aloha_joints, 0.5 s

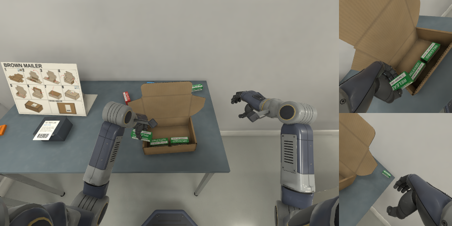R joints 63 32 -46 104 45 -71 -18, 537 -301 212, 30 8 -95, 92 25 31, 54, tips 15 12 124, 21 81 125, 4 81 125, -12 82 122, -27 84 109. L joints 15 21 -30 106 9 -97 5, 460 125 127, -17 5 -98, -96 23 18, 29, tips 15 -25 124, 21 -69 125, 4 -69 125, -12 -67 122, -28 -66 109. Torso joints 634. Base. Head 0 50. Camera 110 -1 691, 64 0 -77, 0 -100 0
[0.264, 0.368, -0.525, 1.850, 0.162, -1.693, 0.091, 0.30, 0.015, -0.025, 0.124, 0.021, -0.069, 0.125, 0.004, -0.069, 0.125, -0.012, -0.067, 0.122, -0.028, -0.066, 0.109, 1.103, 0.554, -0.810, 1.815, 0.784, -1.240, -0.314, 0.56, 0.015, 0.012, 0.124, 0.021, 0.081, 0.125, 0.004, 0.081, 0.125, -0.012, 0.082, 0.122, -0.027, 0.084, 0.109, 0.634, 0.000, 0.000, 0.000, 0.001, 0.872]

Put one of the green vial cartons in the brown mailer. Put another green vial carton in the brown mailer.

[-0.001, 0.532, -0.538, 1.527, -0.002, -1.591, 0.609, 0.14, 0.014, -0.041, 0.120, 0.021, -0.059, 0.123, 0.004, -0.066, 0.124, -0.012, -0.063, 0.121, -0.028, -0.065, 0.109, 1.104, 0.553, -0.810, 1.820, 0.784, -1.243, -0.314, 0.56, 0.015, 0.012, 0.124, 0.021, 0.081, 0.125, 0.004, 0.081, 0.125, -0.012, 0.082, 0.122, -0.027, 0.083, 0.109, 0.634, 0.000, 0.000, 0.000, 0.001, 0.872]
